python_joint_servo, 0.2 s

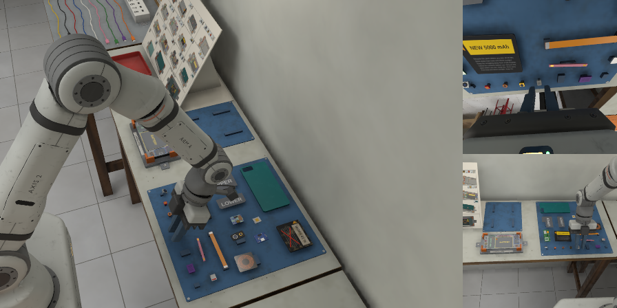R joints -8 30 120 3 55 4, 411 61 30, -43 -1 -90, 3 -100 0, 18. Torso joints 440. Camera 291 -598 965, 26 66 -71, 94 -35 2
arm.servo_j([-0.142, 0.529, 2.091, 0.058, 0.966, 0.070])
arm.gripper.move(0.018)
torso.move(0.440)

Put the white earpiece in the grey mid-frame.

arm.servo_j([-0.142, 0.537, 2.095, 0.060, 0.954, 0.069])
